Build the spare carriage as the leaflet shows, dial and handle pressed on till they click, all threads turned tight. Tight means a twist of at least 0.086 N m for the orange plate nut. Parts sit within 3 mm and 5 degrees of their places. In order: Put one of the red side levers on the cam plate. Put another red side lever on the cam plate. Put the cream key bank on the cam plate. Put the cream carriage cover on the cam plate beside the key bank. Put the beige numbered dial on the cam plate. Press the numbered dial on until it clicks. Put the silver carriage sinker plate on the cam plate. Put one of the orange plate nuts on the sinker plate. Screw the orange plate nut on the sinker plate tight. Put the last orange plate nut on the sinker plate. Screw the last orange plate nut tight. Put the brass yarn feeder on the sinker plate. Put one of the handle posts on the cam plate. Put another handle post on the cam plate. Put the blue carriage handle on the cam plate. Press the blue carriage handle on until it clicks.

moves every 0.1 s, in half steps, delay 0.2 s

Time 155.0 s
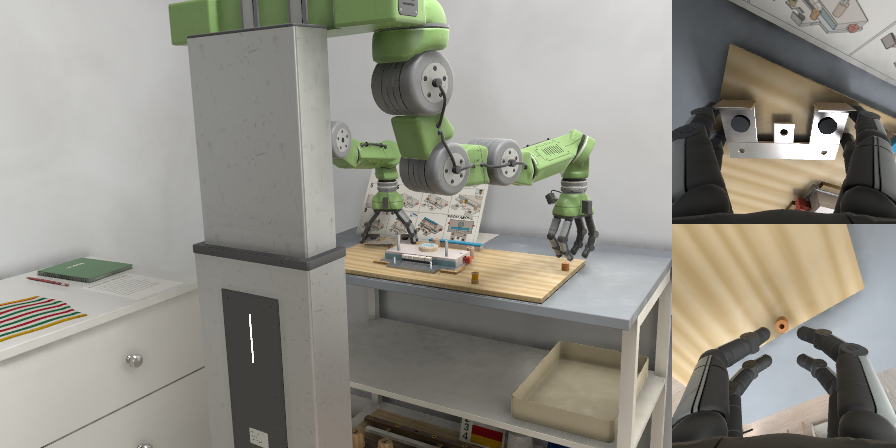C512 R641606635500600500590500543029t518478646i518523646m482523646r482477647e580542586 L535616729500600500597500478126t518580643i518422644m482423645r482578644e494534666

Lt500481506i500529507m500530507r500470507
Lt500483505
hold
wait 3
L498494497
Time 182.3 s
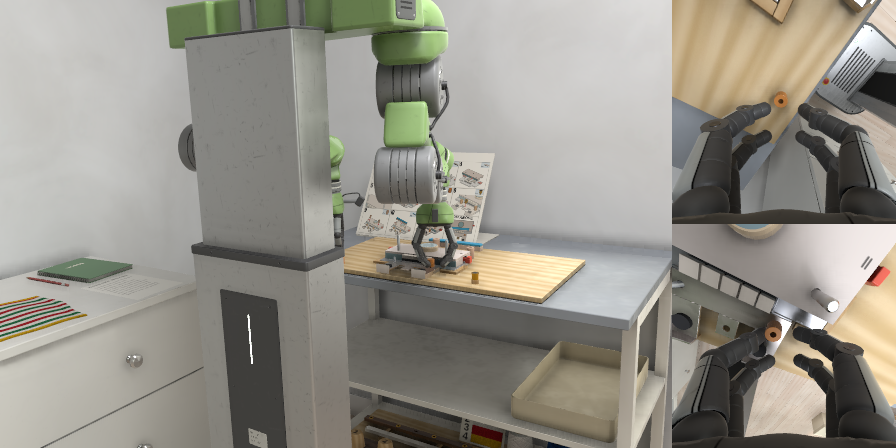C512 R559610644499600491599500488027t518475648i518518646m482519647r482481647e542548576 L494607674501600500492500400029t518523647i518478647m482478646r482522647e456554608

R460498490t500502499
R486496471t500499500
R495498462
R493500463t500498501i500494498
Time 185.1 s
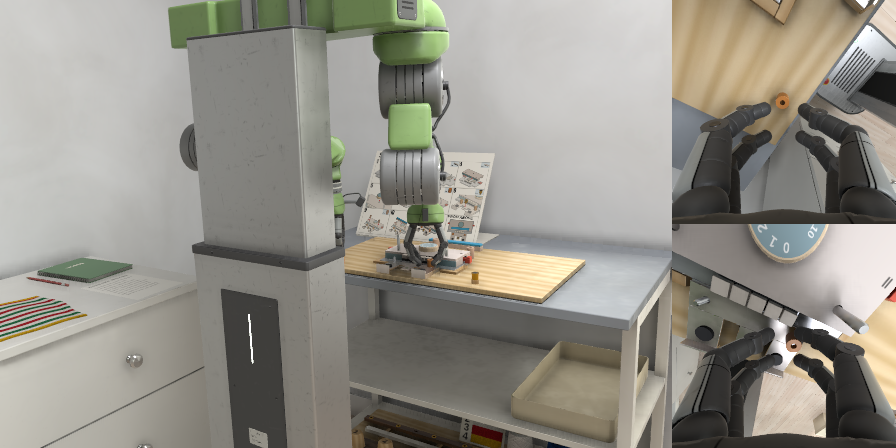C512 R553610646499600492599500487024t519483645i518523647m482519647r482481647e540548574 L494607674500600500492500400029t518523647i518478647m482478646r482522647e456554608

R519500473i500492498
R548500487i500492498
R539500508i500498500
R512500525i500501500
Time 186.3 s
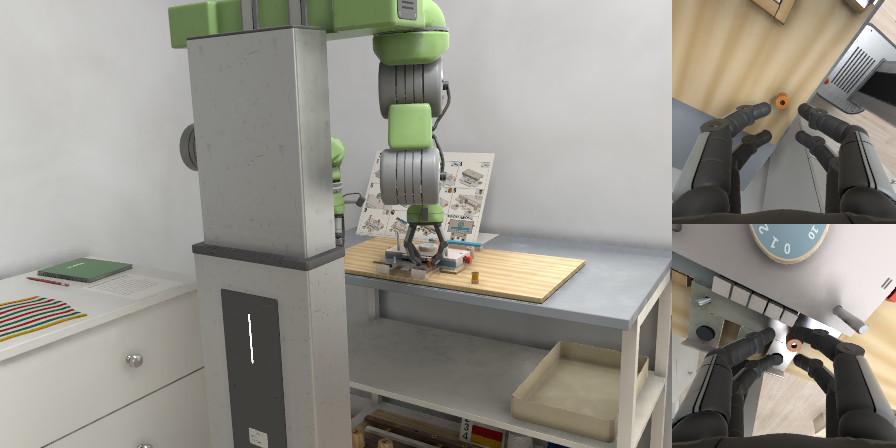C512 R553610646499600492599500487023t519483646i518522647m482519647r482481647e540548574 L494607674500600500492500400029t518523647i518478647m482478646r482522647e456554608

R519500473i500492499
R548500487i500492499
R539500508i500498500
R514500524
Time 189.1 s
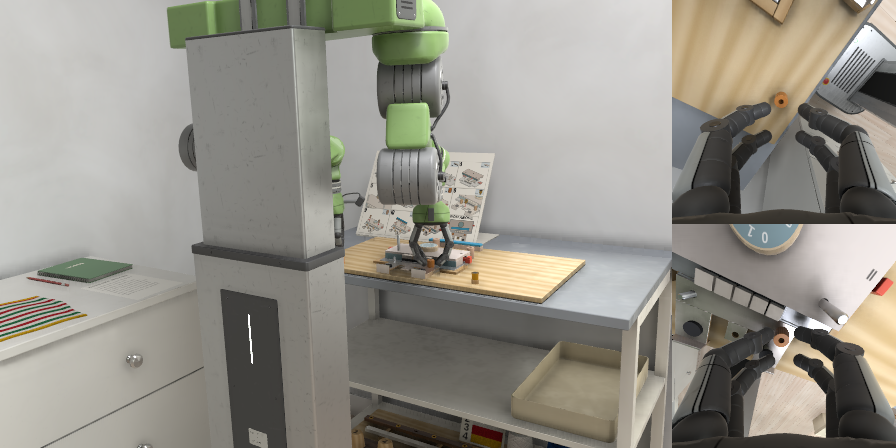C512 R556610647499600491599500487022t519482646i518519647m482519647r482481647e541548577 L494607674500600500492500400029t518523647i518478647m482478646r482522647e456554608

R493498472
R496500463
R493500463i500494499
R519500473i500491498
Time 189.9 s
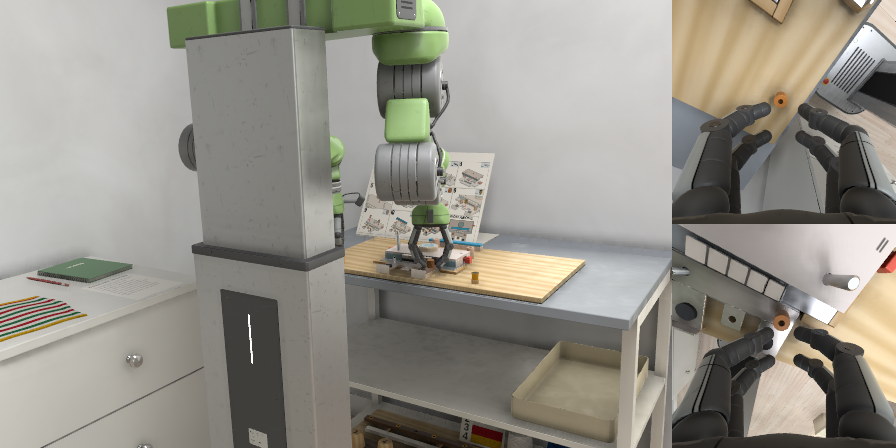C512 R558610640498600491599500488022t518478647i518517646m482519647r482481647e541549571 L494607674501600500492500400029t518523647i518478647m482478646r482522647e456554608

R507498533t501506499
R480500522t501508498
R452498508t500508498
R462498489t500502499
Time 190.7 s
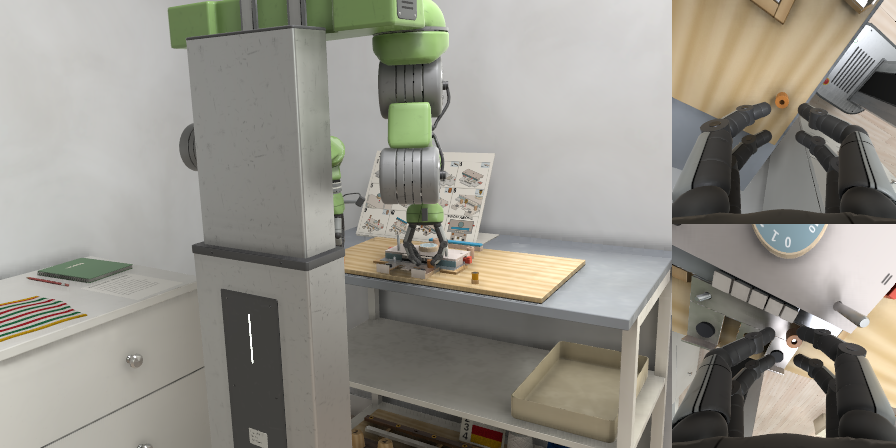C512 R553610644499600492599500487026t519482646i518525648m482519647r482481647e540548572 L494607674500600500492500400029t518523647i518478647m482478646r482522647e456554608

R548500487i500492498
R539500508i500498499
R512500525
R505498534i500501501
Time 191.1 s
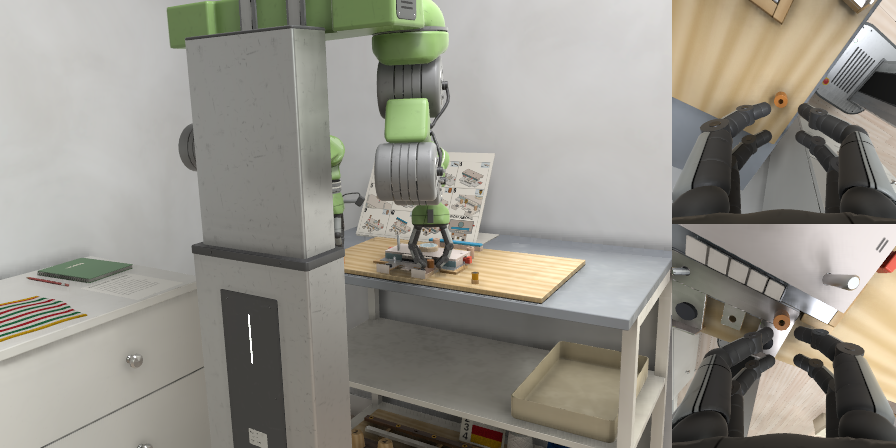C512 R558610640498600491599500488023t518479647i518517646m482519647r482481647e541549571 L494607674501600500492500400029t518523647i518478647m482478646r482522647e456554608

R507498533t501506498
R481500524
R453500510t500508497
R461498487t500502500
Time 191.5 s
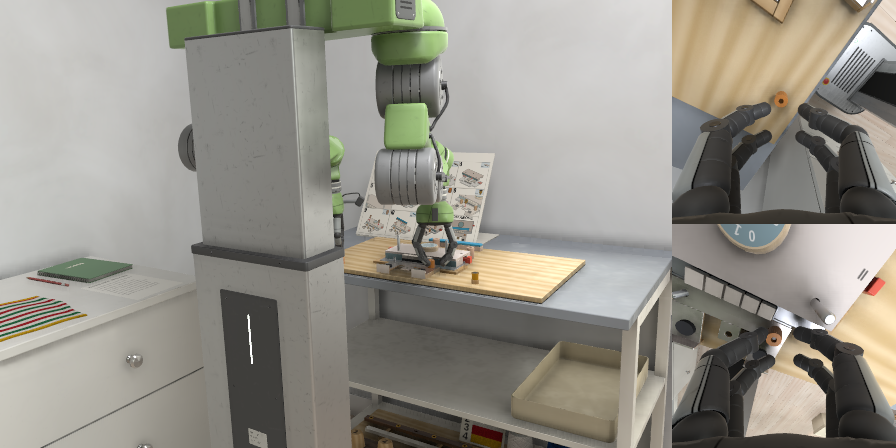C512 R557610647499600491599500488022t519481647i518519647m482519647r482481647e542548577 L494607674500600500492500400029t518523647i518478647m482478646r482522647e456554608

R486496471t500499500
R493498463t500498501
R493500463i500494498
R519500473i500492497
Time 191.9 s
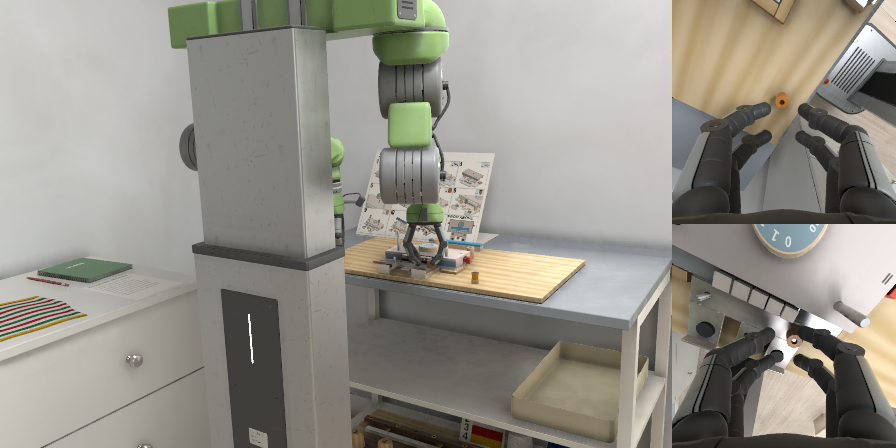C512 R553610643499600492599500487028t519482646i518525649m482519647r482481647e540548572 L494607674500600500492500400029t518523647i518478647m482478646r482522647e456554608

R549500489i500492497
R539500508i500498499
R512500525i500501500
R505498534i500502501
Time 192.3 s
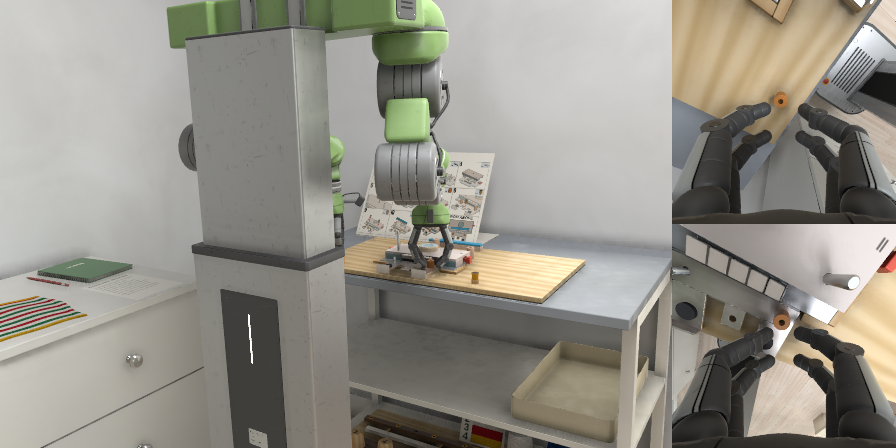C512 R558610640499600491599500487022t518480647i518518646m482519647r482481647e541549571 L494607674501600500492500400029t518523647i518478647m482478646r482522647e456554608

R507498533t501506498
R480498522t501508498
R453498510t500508498
R462498489t500502500
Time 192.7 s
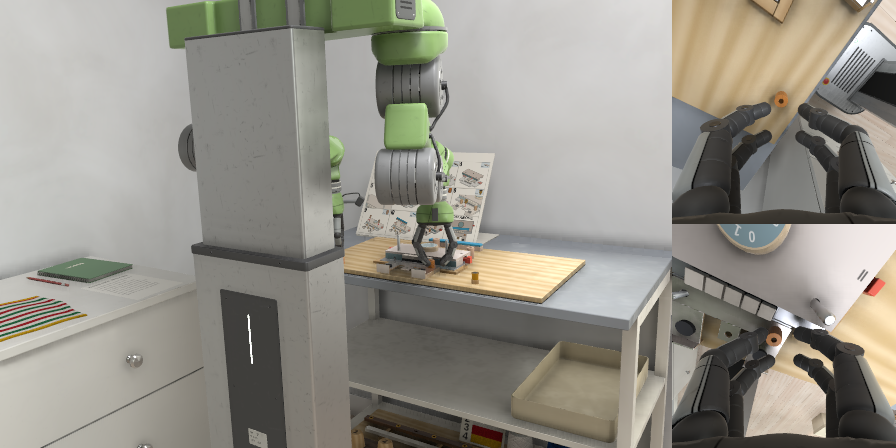C512 R557610647499600491599500488023t519481647i518519646m482519647r482481647e542548577 L494607674500600500492500400029t518523647i518478647m482478646r482522647e456554608

R486498471t500499500
R493500463
R494500464t500498500i500494498
R519500473i500491498
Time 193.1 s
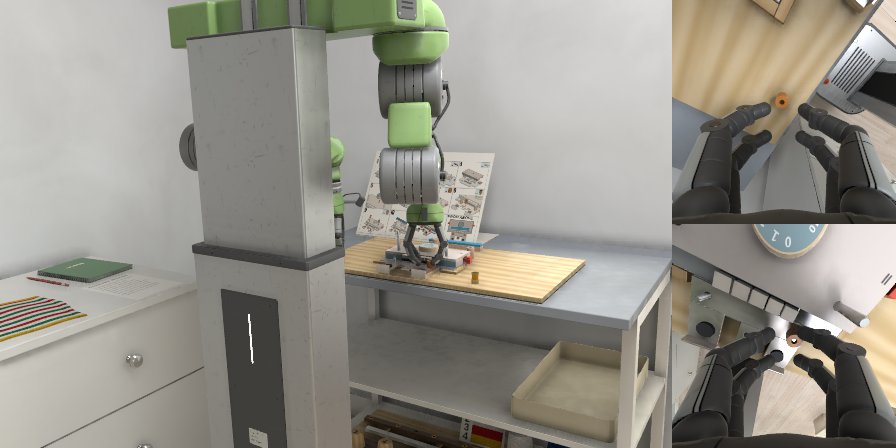C512 R553610643499600492599500487028t519482646i518526648m482519647r482481647e540548572 L494607674500600500492500400029t518523647i518478647m482478646r482522647e456554608

R548500487i500492498
R539500508i500497500
R512500525i500501500
R505498534
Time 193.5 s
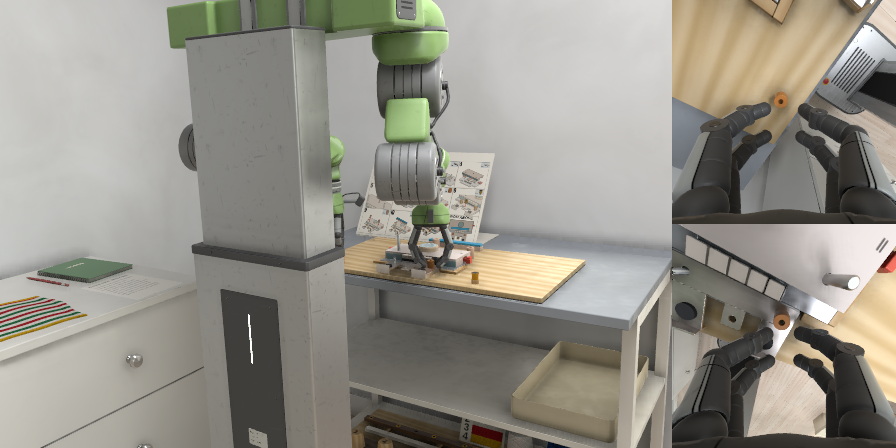C512 R558610639499600491599500487022t518480647i518518646m482519647r482481647e541549571 L494607674501600500492500400029t518523647i518478647m482478646r482522647e456554608

R508498535t501506499
R481498524t501508498
R450500509t501508498
R459498488t500502500
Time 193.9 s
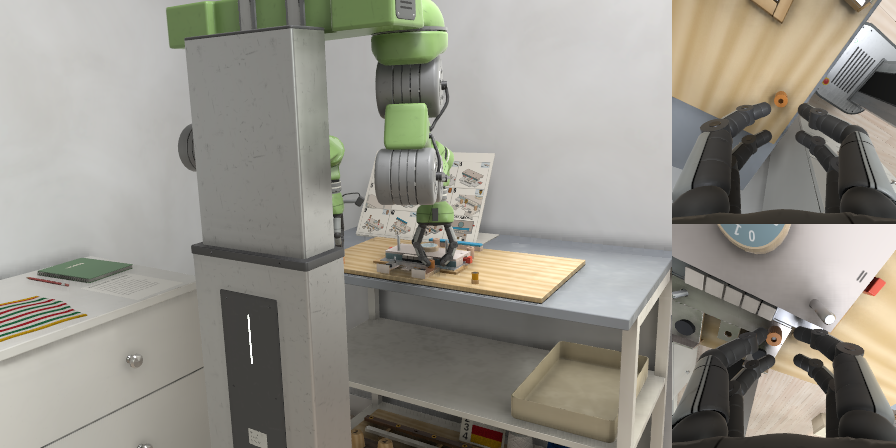C512 R559610646499600491599500488024t518479647i518519646m482519647r482481647e542548577 L494607674501600500492500400029t518523647i518478647m482478646r482522647e456554608

R487496473t500499500
R494500464
R495502462t500498500i500494499
R520500470i500491499
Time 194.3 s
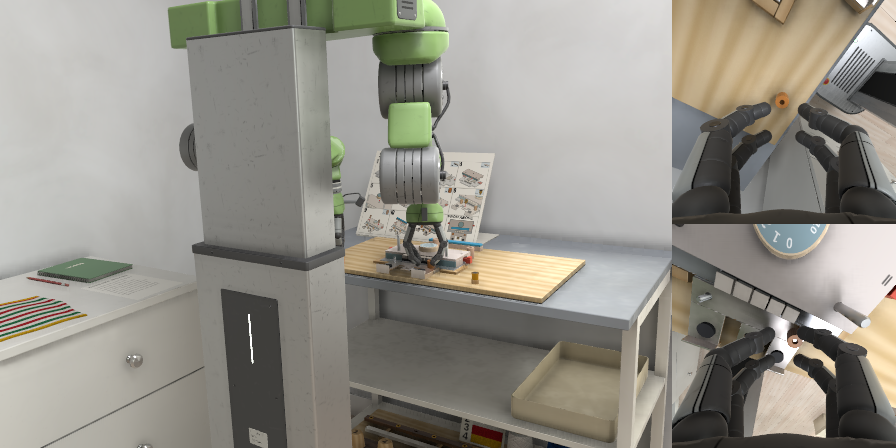C512 R553610644499600492599500488027t519482646i518525647m482519647r482481647e540548572 L494607674500600500492500400029t518523647i518478647m482478646r482522647e456554608

R547498485i500491498
R536500507i500497499
R512500525i500501500
R507498533t500502500
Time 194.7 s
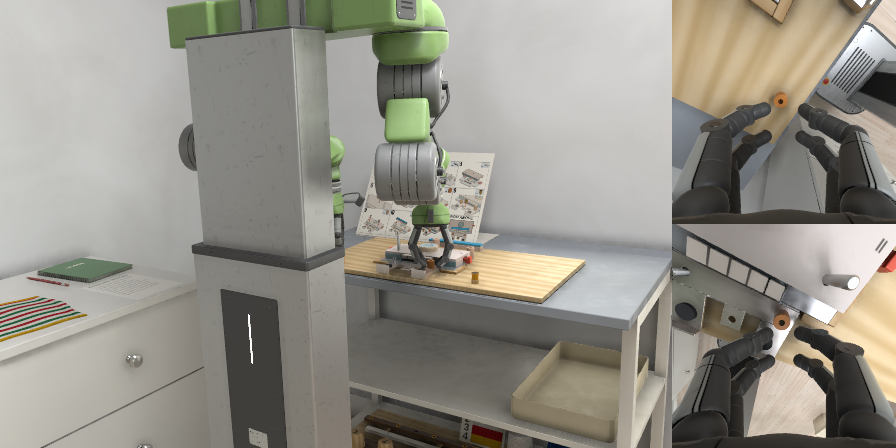C512 R558610640499600491599500488022t518479647i518517646m482519647r482481647e541549571 L494607674501600500492500400029t518523647i518478647m482478646r482522647e456554608

R510498534t501505499
R496498521t501508498
R479498503t501508498
R478498485t500502499
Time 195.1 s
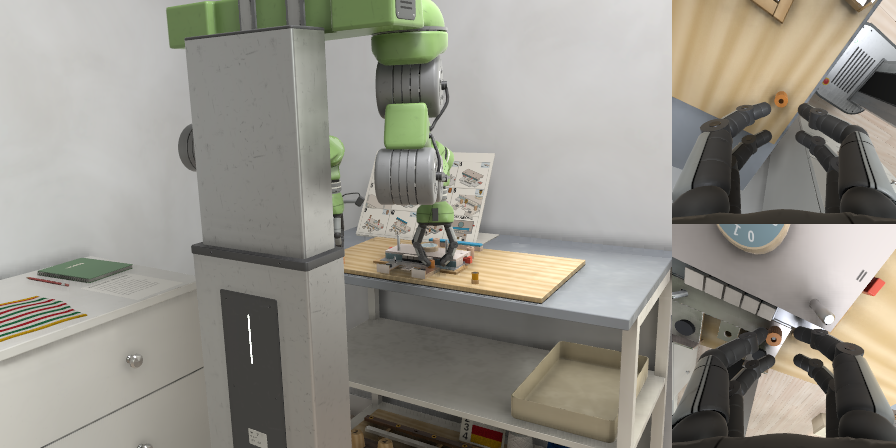C512 R559610646499600491599500488023t519480647i518519646m482519647r482481647e542548576 L494607674500600500492500400029t518523647i518478647m482478646r482522647e456554608

R487498477t500499500
R495498482
Rt500499501
hold
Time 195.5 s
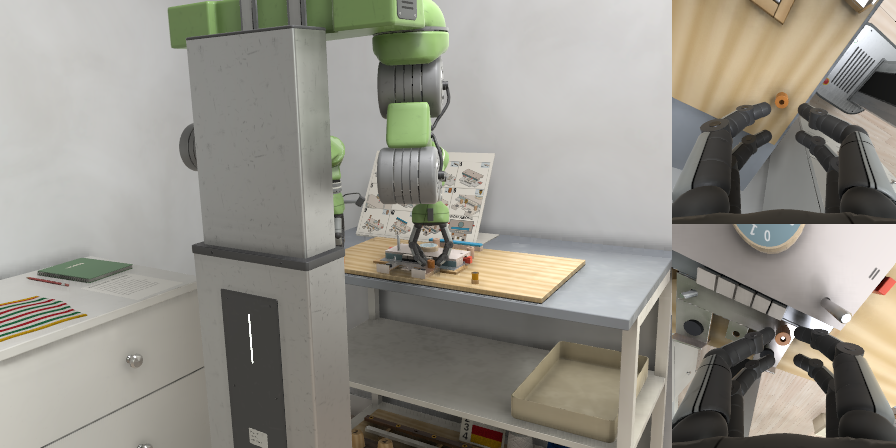C512 R556610643499600491599500487021t519482646i518519646m482519647r482481647e541548573 L494607674500600500492500400029t518523647i518478647m482478646r482522647e456554608

hold
R499500498
hold
R499500498502494499500
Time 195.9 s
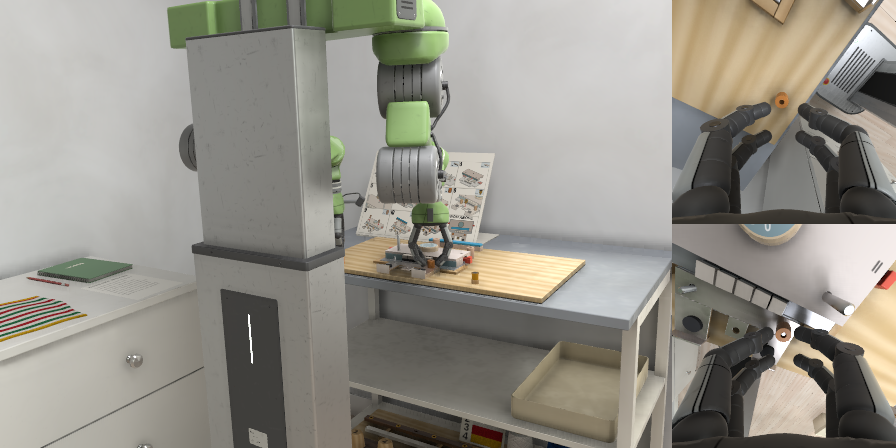C512 R556610643499600491599500487022t519481647i518519646m482519647r482481647e541548573 L494607674500600500492500400029t518523647i518478647m482478646r482522647e456554608

R501500497504486500500
R503500496504478500500
R505500497504472500500
R505502497507470501500
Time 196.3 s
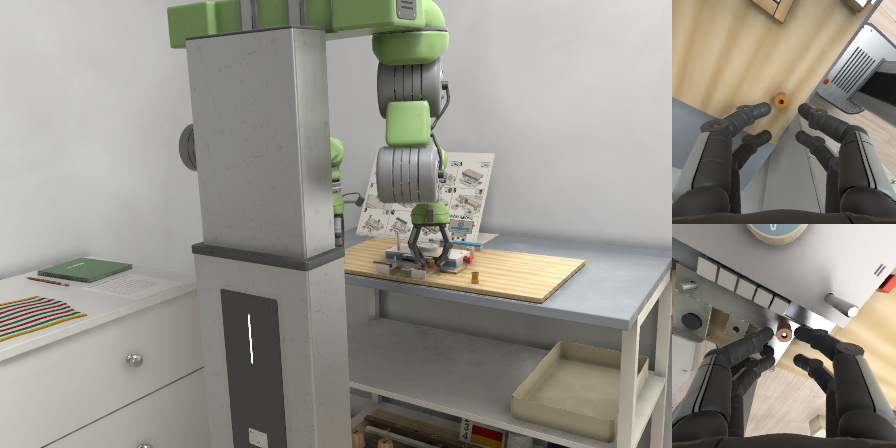C512 R556610643500600493600500494022t519481647i518519646m482519647r482481647e541549572 L494607674501600500492500400029t518523647i518478647m482478646r482522647e456554608

R505502497507470501500
R505502497507470501500
R503500498505474502500
R502498499504482500500
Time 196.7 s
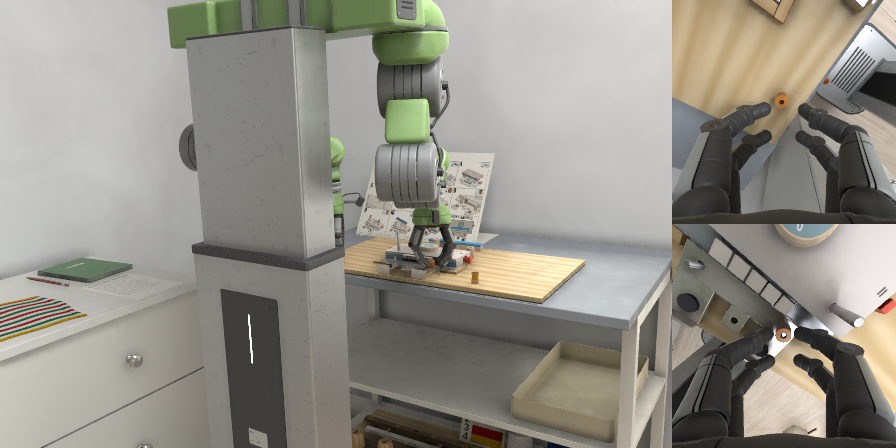C512 R557611643500600498598500519022t519481647i518519646m482519647r482481647e540551569 L494607674500600500492500400029t518523647i518478647m482478646r482522647e456554608

R501500497
Re500536504
hold
Rt500505500i500495500m500495500r500505500e501528506
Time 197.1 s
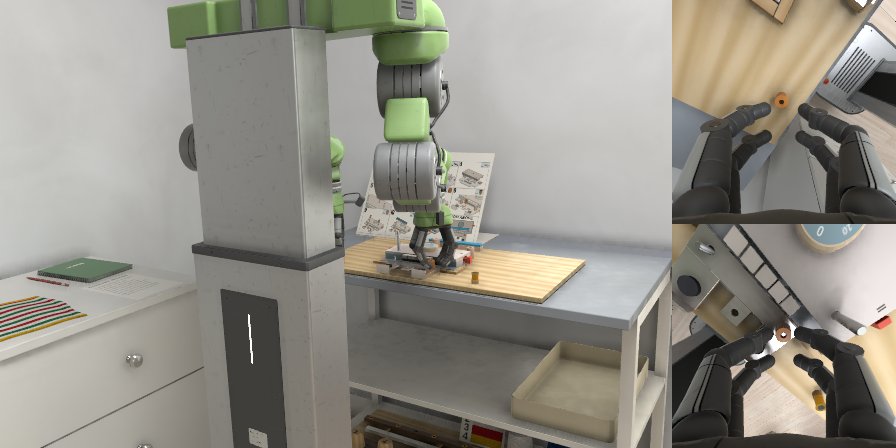C512 R558611643500600500596499527022t519481647i518519646m482519647r482481647e540553568 L494607674500600500492500400029t518523647i518478647m482478646r482522647e456554608

hold
Rt500506500m500495500r500505500
Rt500500499i500498500m500495500r500505500
Ri500500499m500495500r500505500
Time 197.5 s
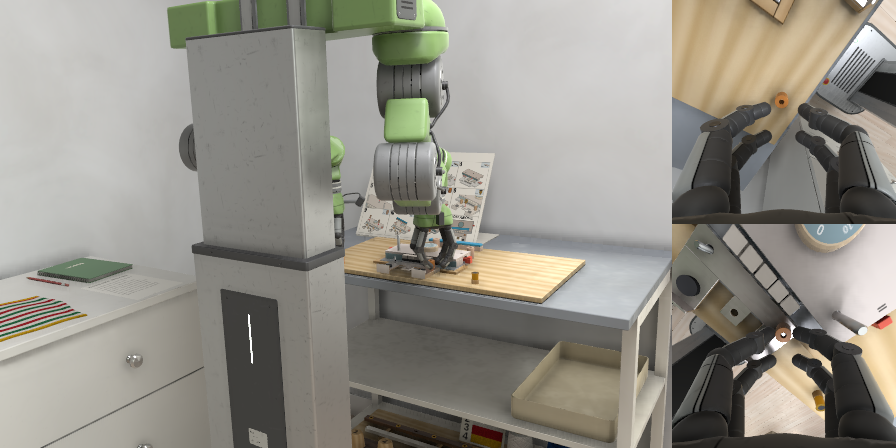C512 R558611643500600500596500527016t519484647i518516647m482515647r482485647e540553568 L494607674500600500492500400029t518523647i518478647m482478646r482522647e456554608

Rm500495500r500505500
Rm500495500r500505500
Rm500495500r500505500
R499498498t499500500i500501500m500495500r500505500
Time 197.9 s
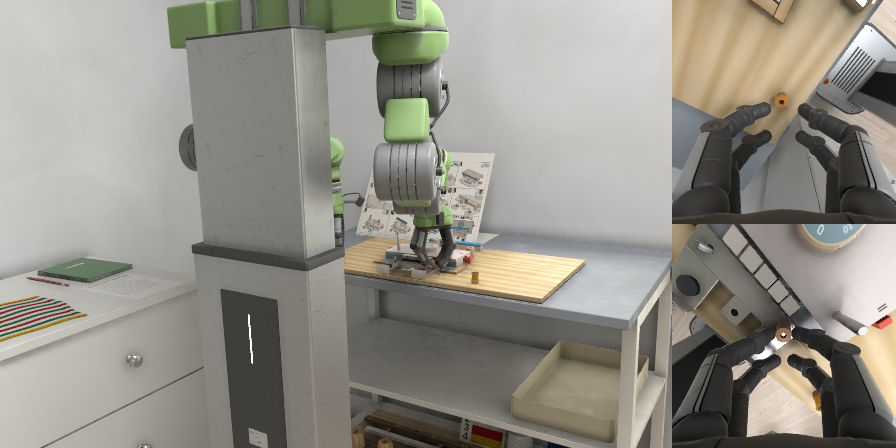C512 R558611643500600500596500527017t519483646i518516646m482509647r482490647e540553568 L494607674500600500492500400029t518523647i518478647m482478646r482522647e456554608

Rt500505499i500493498m500493497r500507497
Rt500516493i500477490m500478487r500522487
Rt500526486i500464479m500466475r500534475
Rt500528485i500462477m500464473r500536473
Rt500527485
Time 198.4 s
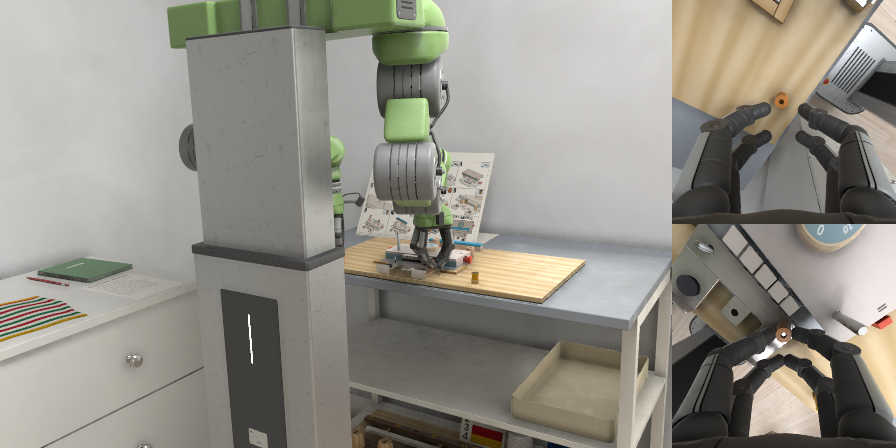C512 R558611643501600500596500527012t519486645i518514645m482505645r482495645e540553568 L494607674500600500492500400029t518523647i518478647m482478646r482522647e456554608

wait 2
R498498497500514500500t500520490i500471484m500472482r500528482
R495498496500530500500t500517492i500475488m500476486r500524486
R494498497501536502500t500516493i500477489m500478487r500522487
R495498498501536502500t500511495i500483493m500483491r500517491
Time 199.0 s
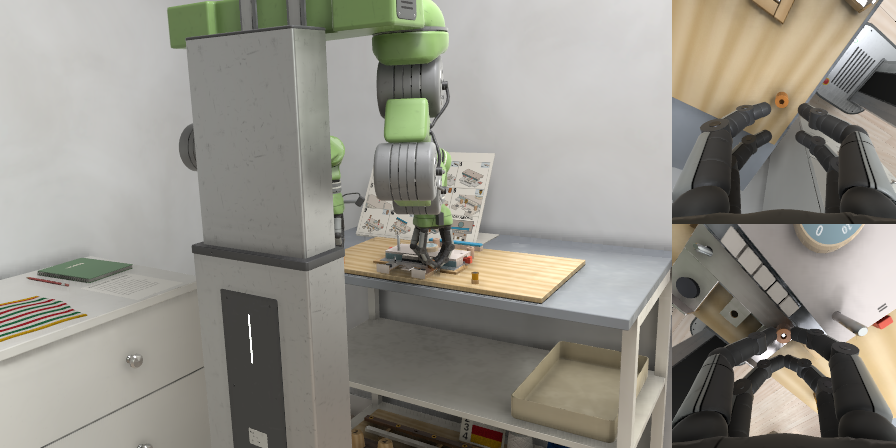C512 R557611643501600500598499520011t519486645i518514645m482505645r482495645e540553568 L494607674500600500492500400029t518523647i518478647m482478646r482522647e456554608

R495498498500536500500t500512495i500482492
R495498498500534500500t500514494i500480491m500480489r500520489
R495498498500534500500t500517492i500476488m500476486r500524486
R493498499500536500500t500520490i500472485m500473483r500527483
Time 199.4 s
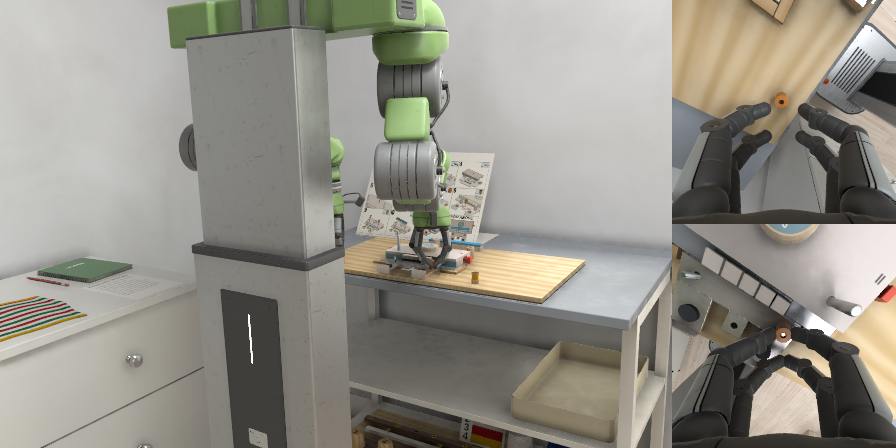C512 R556611643500600500600500491012t518486646i518514645m482505645r482495645e540551568 L494607674500600500492500400029t518523647i518478647m482478646r482522647e456554608

R493498499502536499500t501523489i500469483m500470480r500531480
R496498500502534499500t501525487i500466480m500467477r500534477
R497498499500522500500t501526485i500463477m500465474r500535474
hold
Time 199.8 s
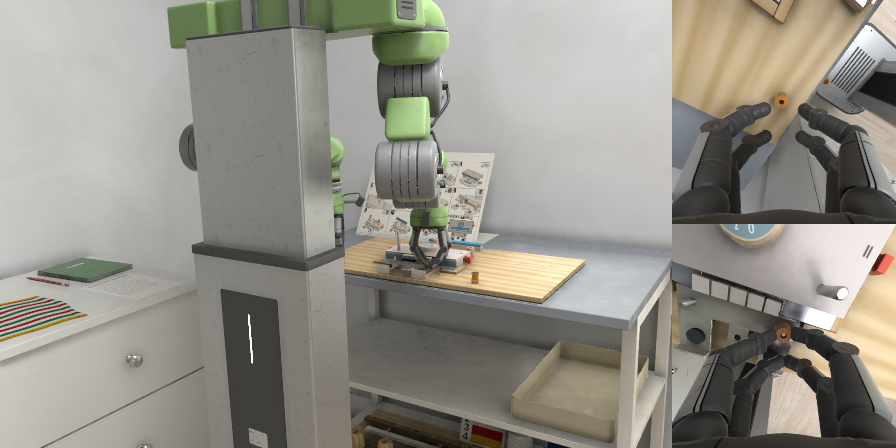C512 R555611643500600500594500465011t518487646i518513645m482505645r482495645e540550567 L494607674500600500492500400029t518523647i518478647m482478646r482522647e456554608

hold
hold
hold
hold
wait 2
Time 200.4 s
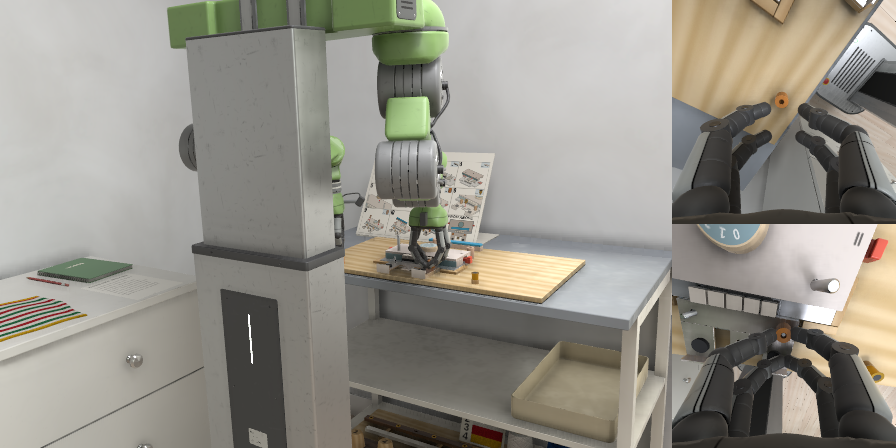C512 R555611643500600500593500462014t518485646i518515646m482506646r482494646e540549568 L494607674500600500492500400029t518523647i518478647m482478646r482522647e456554608

Rt501514494i500480491m500480489r500519489
Rt501500500i500499500m500499500r500501500
Rt500499500i500501500m500501500r500499500
Rt500499500i500501500m500501500r500499500
Rt500499499i500502499m500501499r500499499
Rt500498499m500502499r500498499
Rt500494500i500507500m500510500r500490500
R499498498t501493501i500506501m500512501r500488501
Rt501496501i500504501
Rt501500501i500500501m500506501r500494501
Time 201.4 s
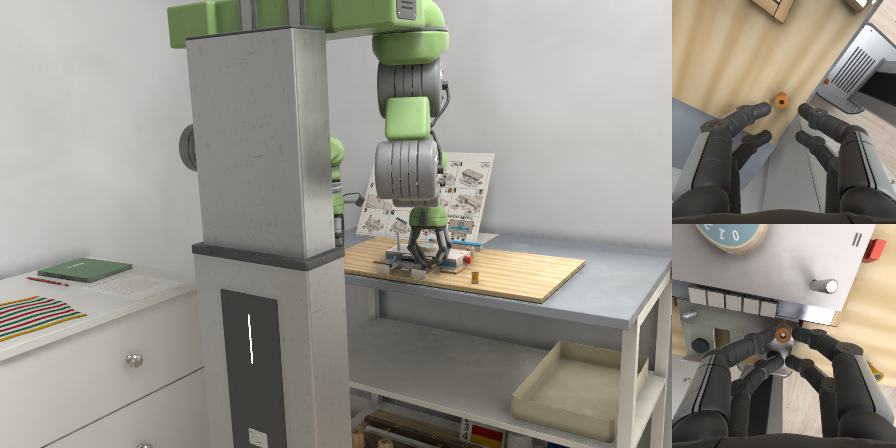C512 R555611643500600500593500462025t518479646i518520646m482514646r482486646e540549568 L494607674500600500492500400029t518523647i518478647m482478646r482522647e456554608

Rt500502500
Rm500502500
Rr500499500
hold
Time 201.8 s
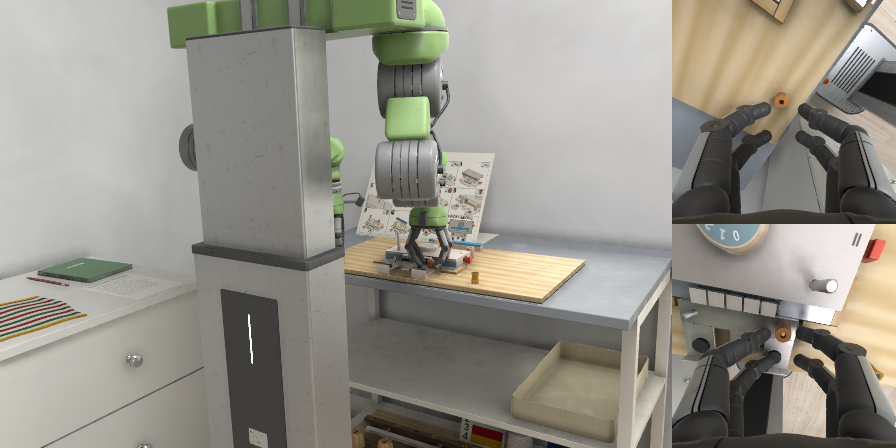C512 R555611643500600500593500462025t518479646i518520647m482520646r482480646e540549568 L494607674500600500492500400029t518523647i518478647m482478646r482522647e456554608

hold
R503488498502500499500 L509496511501504497500
R509474500t500497500i500503500m500503500r500497500 L520494528501508493500
R523452501506498499500 L534490550498516488500
R539434504511496496500r500497500 L549486567497524481500
R557434505515494494500 L553484571497528479500
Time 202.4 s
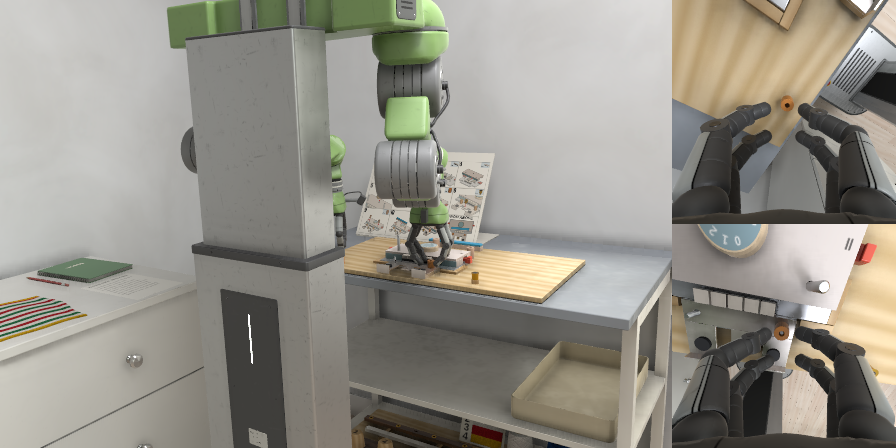C512 R556607643501600501593500462027t518478646i518521647m482522646r482479646e540550567 L497606678504600500488500401029t518523647i518478647m482478646r482522647e459554614

R573444508518492492500 L548486565496528477500
R587462509525490491500 L534488545494530476500
R599482509529490491500 L522490522494530476500
R603494509529490491500 L511494508492530477500
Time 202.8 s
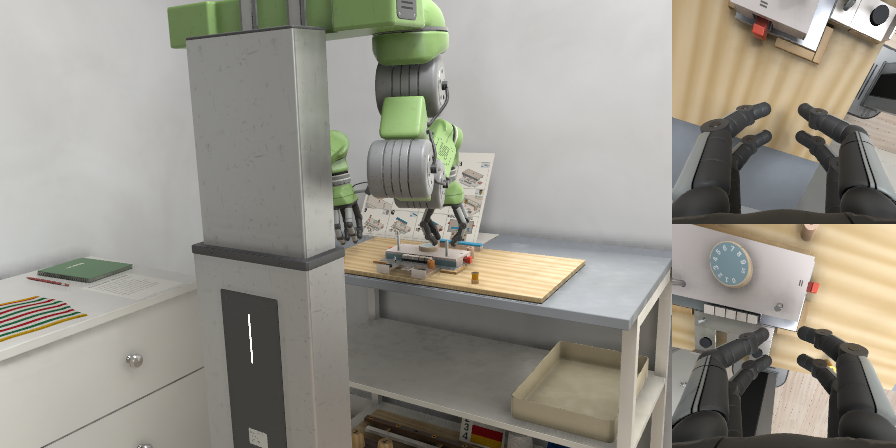C512 R573594646505598517595500468031t518476646i518523647m482523646r482477646e542551565 L509603693520598491465499406029t518523647i518477647m482478647r482522647e465552629

R608498509531490490500 L505496497490530478500
R609500511531488490500 L497496483488528479500
R609502511532488491500 L487496468488528479500
R607504511532490491500 L472494445487530480500
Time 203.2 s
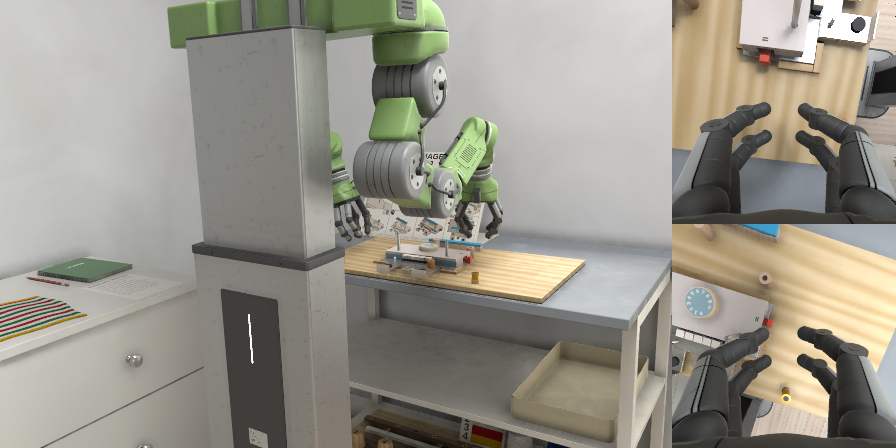C512 R596593649509592539597501476031t518476646i518523647m482523646r482477646e547556564 L511602693533592478445500417029t518523647i518477647m482478646r482522647e465551634

R609504511535490492500 L461492426486530483500
R607510511533490493500 L459498422485526485500
R607514511533490493500 L464506431487522489500
R603518512531490494500 L477512455490514494500
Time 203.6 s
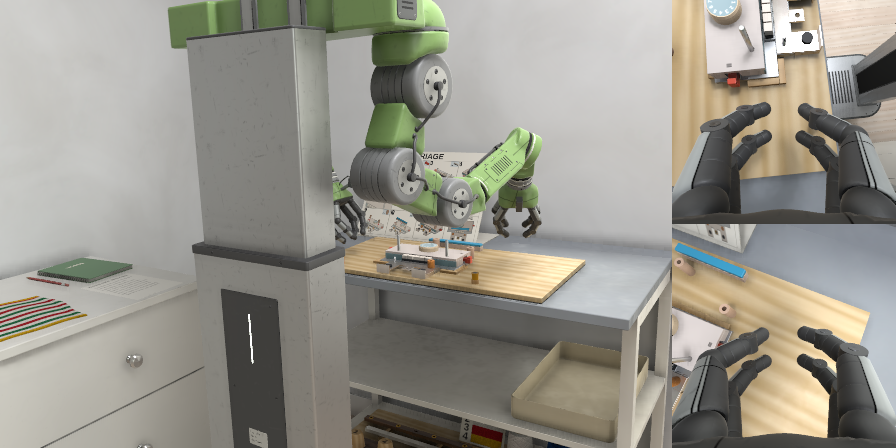C512 R619594652509580560599501485031t518476646i518523647m482523646r482477646e556560566 L504601679539584463429501430029t518523647i518477647m482478647r482522647e460549628

R595518511529492495500 L487512477494508497500
R572514510521494497500 L492508490
R544508505515496498500
R519502501
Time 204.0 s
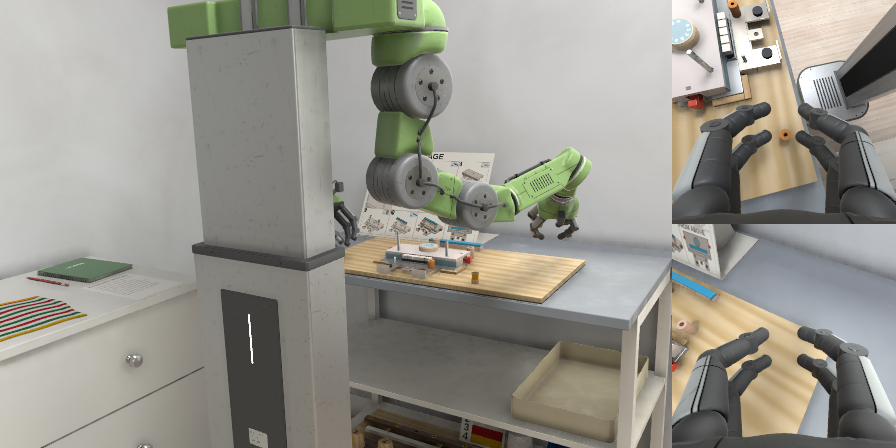C512 R638597654507567574600500491031t518476646i518523647m482523646r482477646e568561569 L501603673539581456424501435029t518523647i518477647m482478647r482522647e459549625

hold
hold
hold
hold
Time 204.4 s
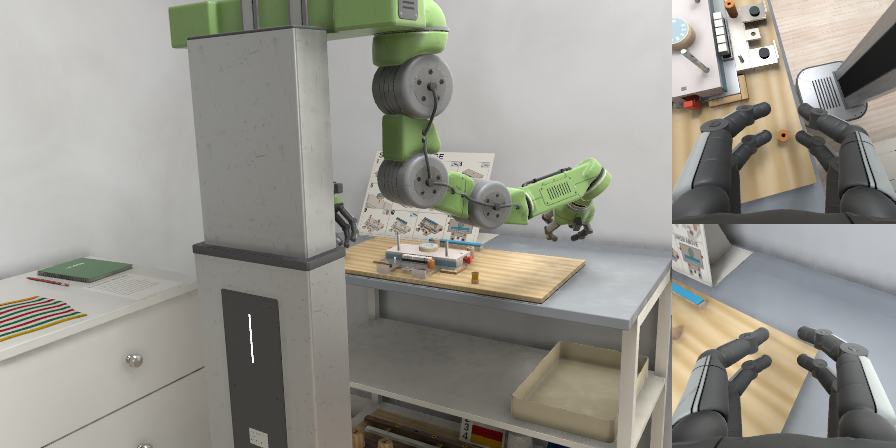C512 R642597655506564577600500492031t518476646i518523647m482523646r482477646e570561569 L500603672539581456424501435029t518523647i518477647m482478647r482522647e459549625

R500500500
L501504497
L501514497
L499526498498502501500
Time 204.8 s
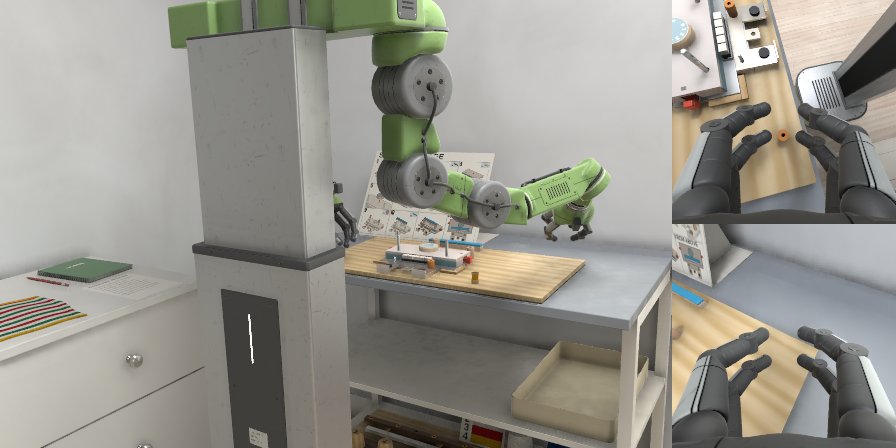C512 R642598655506564577600500492031t518476646i518523647m482523646r482477646e571561569 L501603673539581456424501435029t518523647i518477647m482478647r482522647e459549625

L499536498
L500534500
L500524500
L499512498
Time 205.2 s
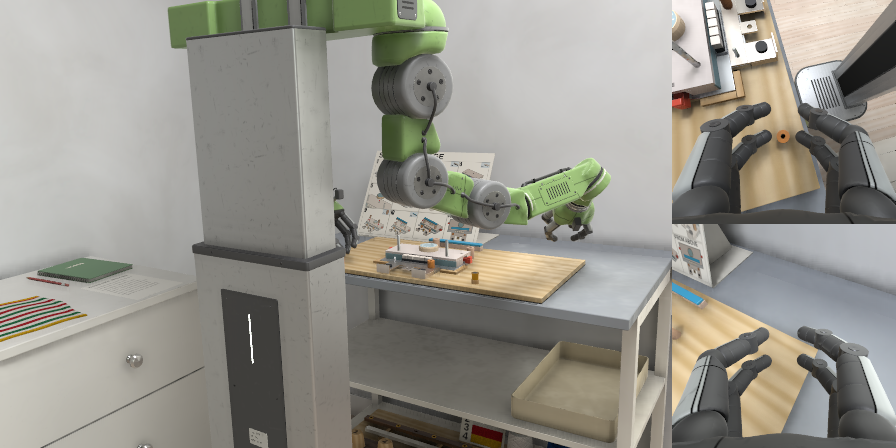C512 R642598655506564577600500492031t518476646i518523647m482523646r482477646e570561569 L501609672538581454423499436029t518523647i518477647m482478647r482522647e460553626

hold
Le500516496
hold
Lt500494500i500505500m500505500r500494500e501510497
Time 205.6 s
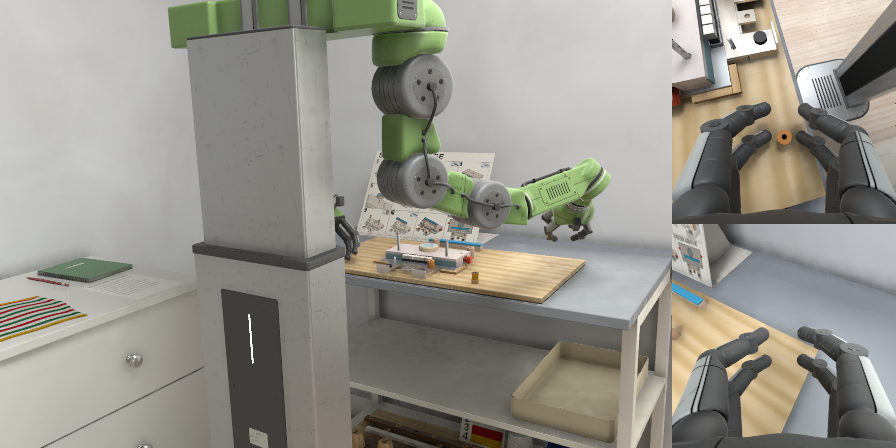C512 R642598655506564577600500492031t518476646i518523647m482523646r482477646e570561569 L501612672538581455424500436029t518523647i518477647m482478647r482522647e460554626

hold
Lt500494500i500505500m500505500
Lt500496500i500505500m500505500r500495500
Lt500490496i500514495m500513495r500486495
